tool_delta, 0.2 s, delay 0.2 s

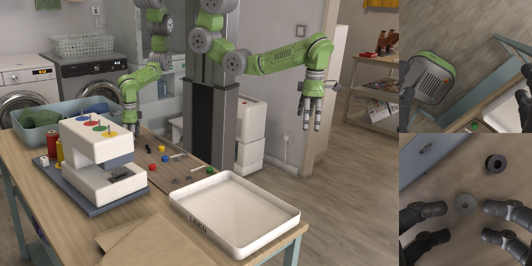R -299 640 1420, 0 100 0, 1 0 100, 36, tips 18 -26 131, 18 26 131, -18 25 130, -18 -26 131. L 389 424 1130, 0 100 0, -14 0 -99, 126, tips 18 74 147, 18 -74 147, -18 -74 147, -18 74 147. Base. Camera 1422, 1 39 92, 100 -1 0

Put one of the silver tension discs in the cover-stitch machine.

R500500506500500500493t500505500i500495500m500495500r500505500 L500500500500500500500 B500500500
